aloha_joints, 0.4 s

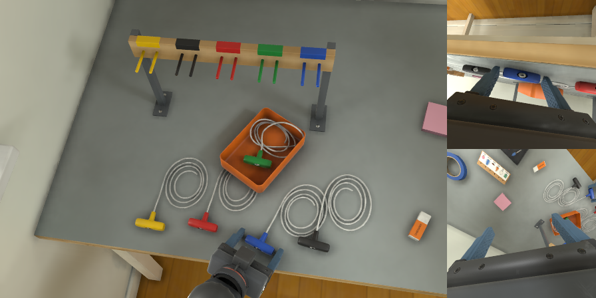R joints 151 62 -124 115 -59 98 -133, 595 -371 376, 0 0 -100, 0 100 0, 110. L joints 83 51 -95 123 77 -31 3, 679 18 16, 25 -75 -61, 95 32 0, 80. Torso joints 562. Camera 483 170 958, 39 -23 -89, -65 -75 -9
[1.442, 0.885, -1.659, 2.143, 1.349, -0.543, 0.059, 0.72, 2.627, 1.085, -2.173, 2.007, -1.022, 1.718, -2.323, 1.00, 0.562]

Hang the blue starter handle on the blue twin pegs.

[1.443, 0.885, -1.659, 2.143, 1.353, -0.545, 0.057, 0.50, 2.627, 1.085, -2.173, 2.007, -1.022, 1.718, -2.323, 1.00, 0.562]
